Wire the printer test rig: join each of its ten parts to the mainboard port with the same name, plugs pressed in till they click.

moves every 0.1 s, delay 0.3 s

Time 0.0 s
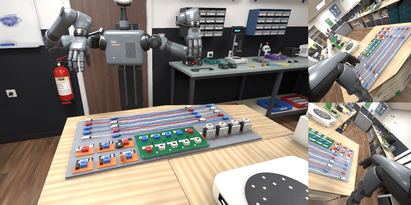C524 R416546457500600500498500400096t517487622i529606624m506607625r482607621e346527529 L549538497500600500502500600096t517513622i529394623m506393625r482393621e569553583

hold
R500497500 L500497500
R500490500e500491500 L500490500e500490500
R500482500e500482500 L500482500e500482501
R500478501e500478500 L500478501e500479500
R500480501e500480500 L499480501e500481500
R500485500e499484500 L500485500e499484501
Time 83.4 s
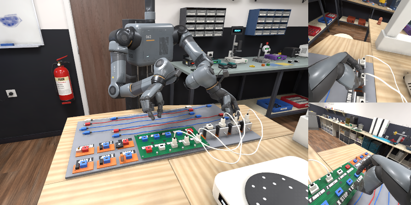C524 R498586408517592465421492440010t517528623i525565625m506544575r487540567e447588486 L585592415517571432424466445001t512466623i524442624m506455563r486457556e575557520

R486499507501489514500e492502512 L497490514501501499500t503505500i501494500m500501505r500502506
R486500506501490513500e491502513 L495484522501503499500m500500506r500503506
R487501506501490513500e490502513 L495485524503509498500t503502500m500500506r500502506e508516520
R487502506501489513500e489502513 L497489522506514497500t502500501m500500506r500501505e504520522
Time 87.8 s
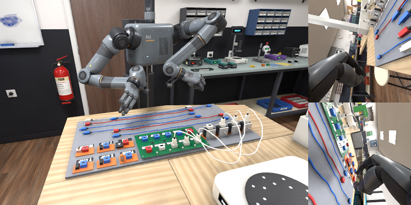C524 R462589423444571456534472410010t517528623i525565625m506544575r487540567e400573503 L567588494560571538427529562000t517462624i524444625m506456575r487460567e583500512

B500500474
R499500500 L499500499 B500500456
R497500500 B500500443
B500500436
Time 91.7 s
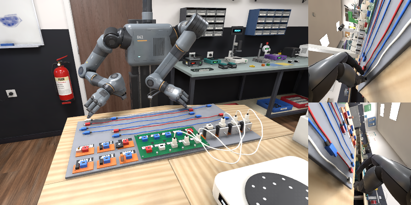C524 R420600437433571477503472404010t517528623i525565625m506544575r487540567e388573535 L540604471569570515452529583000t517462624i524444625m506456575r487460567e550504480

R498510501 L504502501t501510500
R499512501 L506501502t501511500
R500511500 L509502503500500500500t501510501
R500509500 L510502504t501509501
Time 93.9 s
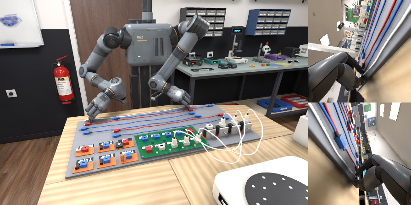C524 R419606437433570477503471404001t516533623i524557625m506544574r487540566e388573536 L544606472570570515452530583000t513466622i524444624m506456571r487460563e551505480

R501495500t508523491m500500497r500500497 L500496500m500500497r500499498
R502488501t508520493i498477489m500500497r500500497 L499490499e499488501
R503483501t508513496i499485493m500500497 L497484499e494481502
R504483501t508510497i499488495m500500497r500501498 L495482500i498525488m500499498r500499499e489478503
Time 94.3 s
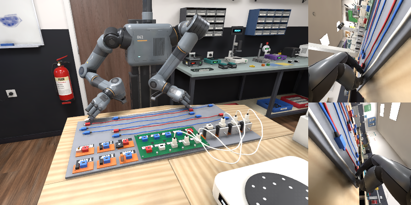C524 R419606437433570477503471404000t513536622i524557625m506544570r487540562e388573536 L544606472569570515452530583000t512465622i524444624m506456567r487460559e551505480

R504486501t507510497m500500497r500501498 L495485499e492482503
R503491501t505511497 L497491499e497491502
R502496500t503512497m500501498r500501499 Le499497501
L500499500
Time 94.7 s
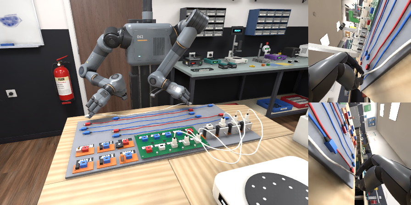C524 R421600438433570477503471404000t515534623i524557625m506544566r487541558e388573536 L543600472569571515452529583000t511465622i524445624m506456564r487458557e549498481

hold
hold
hold
R506490497500503493500 L504490495497497506500
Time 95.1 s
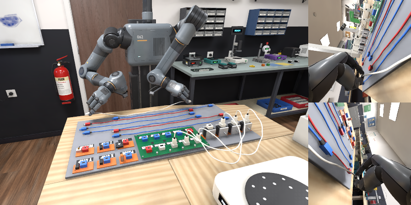C524 R421597438433570477503471404001t517533623i524557625m506545563r487542557e388574535 L542597471569571515452529583000t511465622i524445625m506455563r487458557e548496481

R513479494501505486500 L507480490493495512500
R517475492501506484500e519516484 L510477489492494515500
R518476491500507483500e522517480 L511478489492494515500
R518478489500507483500 L511479487491493515500
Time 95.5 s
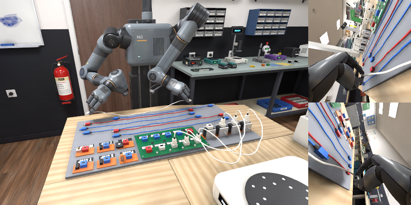C524 R422596437436573478500471404001t516533623i524557625m506545563r487542557e390575534 L542595470567573515450529582000t511465622i524445625m506455563r487458557e550493482

R519481488500507483500 L512481485491492514500
R521484487499508484500 L514483484491492513500
R522487487498509484500 L516485484491492513500
R523490486498509484500 L517488484491492513500e534498524
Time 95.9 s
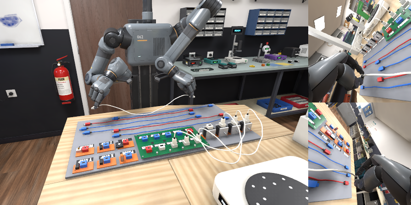C524 R432585433457589484481474405001t516533623i524557625m506545563r487542557e400583526 L547585464544589509435525571000t511465622i524445625m506455563r487458557e566482490

R523492485497509484500 L517490483490492513500e538508524
R523495485497510485500 L518493482490491512500e538515523
R523497485497510485500 L519494483490490512500e532517522
R523499484496510485500 L519495483490490511500e526513521
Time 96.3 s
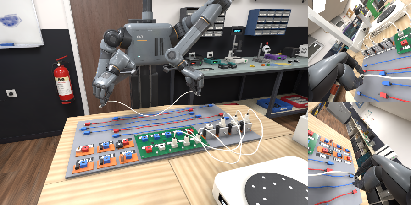C524 R442580427479597486463479410001t516533623i524557625m506545563r487542557e414588516 L553579456525597500422520559000t511465622i524445625m506455563r487458557e581477501

R523499484496511486500t503515495i499485494r500501500e518500486 L519496482490490511500e522513518
R523499485496512487500t503518494i498483493e511497483 L518497482490489511500e520515517
R524499485495512487500t504520493i499481492e508496483 L518497483490488510500e515512514
R524500485495512487500t504522492i498478490e510497485 L518497483491488510500
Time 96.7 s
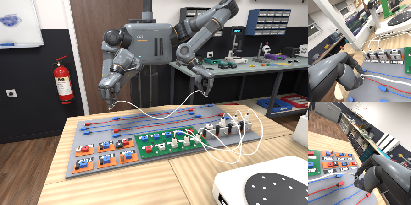C524 R453579420500598483445485418001t516533623i524557625m506545563r487542557e427590509 L561576448508599488411512544000t511465622i524445625m506455563r487458557e595484511

R524500485495513487500t505524490i498476488e517497488 L518496482491488510500
R524500485495514488500t506525490i498475488 L518496483490488509500
R525499486495514489500t508525490 L518497483490488508500
R525499486494514489500 L518497482491487508500
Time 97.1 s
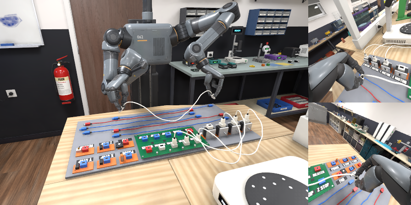C524 R464579412515596475428493431000t514534623i524556625m506545563r486543557e432589502 L569575439495596474404502526000t511465622i524445625m506455563r487458557e602489517

R526500485494514489500 L517497482491486508500
R526500485494514490500 L516497482491486508500
R525500486495515491500e522492490 L516497482492486508500
R526502486495515491500e515490484 L516497482492486507500e503513498
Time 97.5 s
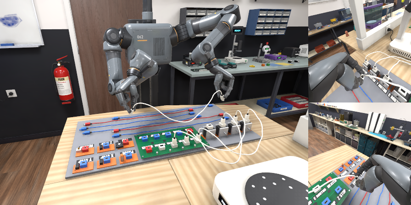C524 R476579405524589463415502448000t513535623i524556625m506545563r486543557e443588498 L577573431489591459401492507000t511465622i524445625m506455563r487458557e604491519

R526504485494515491500e513490483 L515496481492486506500e509533500
R525507486494516492500e511489483 L515497481492486506500e512551501
R525511487495516492500t509518494i499481492e509487482 L516497482492485506500e508557501
R522516488495516493500t508511497i499488495r500500499e510488484 L516497482492484506500e502556498
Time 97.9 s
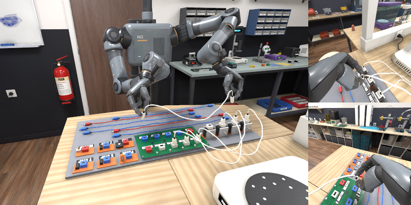C524 R488579398526582450406511468000t513535623i524556625m506545563r486543557e452584493 L584571422489583446403480488000t511465622i524445625m506455563r487458557e605495519

R519521489495516493500t508512496i499486494e511489487 L515496481492484506500e495554494
R516525491496515494500t506511496i499487495e510491490 L515495480492484506500e489550491
R513526494497512495500t504513496i499486495e508492492 L515495480493485505500e485544488
R509523496498506497500t503516494i499484493r500500501e504495496 L513496484494487504500e483534488
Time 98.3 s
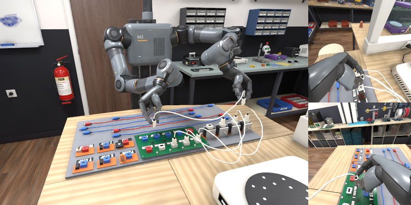C524 R498585392521575437402520491001t517534623i524557625m506545563r486543556e457579486 L591570414496576435411468468000t511465622i524445625m506455563r487458557e609518518

R505517497499502499500t503519494i499481492e502498499 L510497488495489503500e485524489
R502509499t503517495i499483493 L505498494497493502500e491512493
Rt503512496i499488495 Le497505498
L500499500t510477492i498525487r500499500
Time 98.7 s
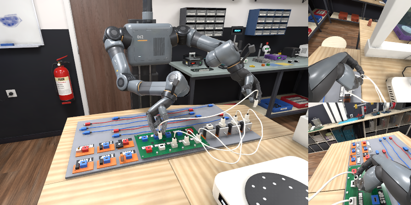C524 R503594389515572432403525505001t518533623i524557625m506545563r486543556e460575482 L598568407504570429421458455000t511465622i524445625m506455563r487458557e603537513

Rt503512496 L499500500
hold
hold
hold
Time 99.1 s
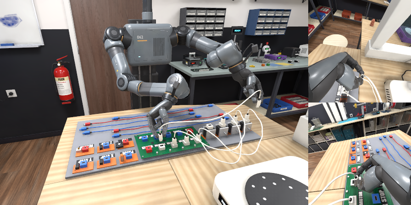C524 R503597389515571432403525505001t517533623i524557625m506545563r486543557e461576482 L599568405507569428425456451000t511466622i524445625m506455563r486457557e600541512

hold
R502501495499498502500
R503503489498497505500
R502503489498497505500
R501502492499498503500
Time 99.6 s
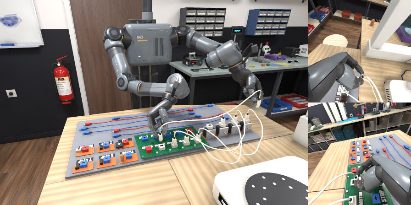C524 R503597389515571432403525505001t517533623i524557625m506545563r486543557e461576482 L599568405507569428425456451000t512466623i524445625m506455563r486457557e600541512

R501503496
R500503499500499501500
R500503500
R500505500
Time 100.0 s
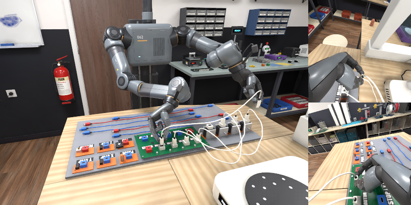C524 R504598385514571431402520501001t517533623i524557625m506545563r486543557e462574480 L599568405507569428425456451000t512466623i524445625m506455563r486457557e600541512

R500507499500501499500t502514496i499487495
R499508499501501498500t503516495i499484494
R499508499t502519494i498482493
R499507499501500499500t503521492i499479491
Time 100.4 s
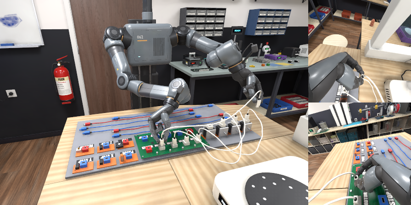C524 R504599384514571431402518500001t517533623i524557625m506545563r486543557e462573480 L599568405507569427425456451000t512466623i524445625m506455563r486457557e600541512

Rt503523491i498477489
Rt504526490i498475488
Rt504525490
R500507499501502501500
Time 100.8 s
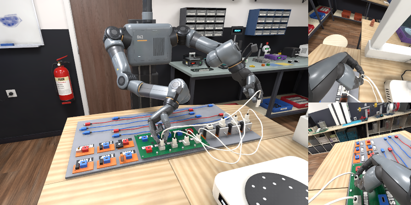C524 R504600384515570430402521500001t517534623i524557625m506545563r486543557e462574480 L599568406507568427425456451000t512466623i524445625m506455563r486457557e600541512

R500507499501502502500
R499507499501497502500
R498509498501494500500
R498510498502498499500
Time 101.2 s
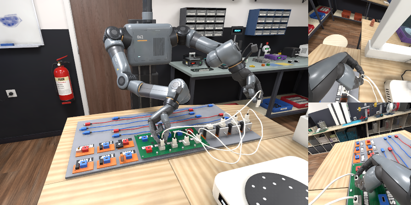C524 R505600384514570430402520501000t515534623i524556625m506545563r486543557e462573480 L599568406507568427425456451000t512466623i524445625m506455563r486457557e600541512

R499511498502505498500
R499513498503506497500
R499514497503505497500e501496496
R498513497503504497500e498495494
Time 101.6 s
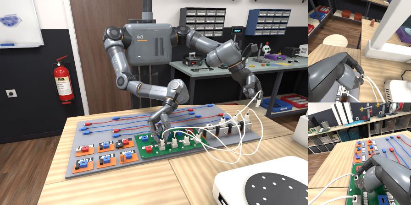C524 R504600384516570430402520497000t516534623i524556625m506545563r486543557e461574480 L599568406507568427425456451000t512466623i524445625m506455563r486457557e600541512

R498513498503503498500e499497496 Lt508476491
R499513497501499502500e498500498
R499512498500496505500t504524490i498475487
R499512498501497504500
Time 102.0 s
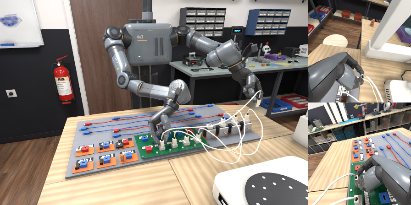C524 R504601384514570430403525505000t515534623i524556625m506545563r486543557e462572479 L599568406507568427425456451000t512466623i524445625m506455563r486457557e600540512

hold
hold
hold
Le496508500
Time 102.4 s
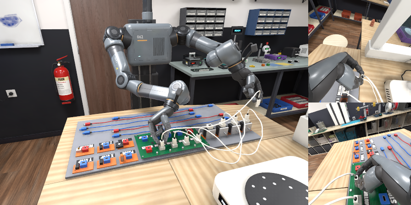C524 R504601384514569429402521502000t515534623i524556625m506545563r486543557e461573478 L599568406507568427425456451000t511466622i524445625m506455563r486457557e600541512

L500501497e488523499
L499501496500501500500e481532497
Le477533496
L501501497e474531495
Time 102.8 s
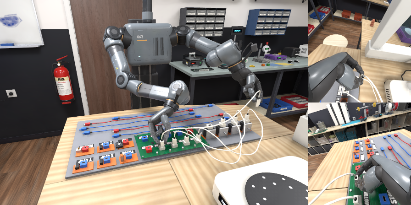C524 R504601384514570429402521502000t515534623i524556625m506545563r486543557e461572478 L599567406507568427425456451000t511466622i524445625m506455563r486457557e599542512

Le471528494
L500501497500499499500e468525493
Le467522493
L500502497e466519493
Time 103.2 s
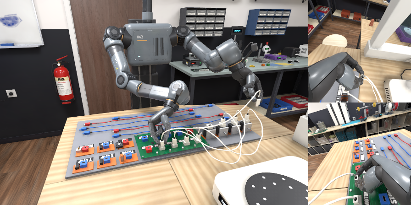C524 R504601384514570429402521502000t515534623i524556625m506545563r486543557e461573478 L599567406506569427424455452000t511466622i524445625m506455563r486457557e590556510

Le464515492
Le465512492
hold
hold
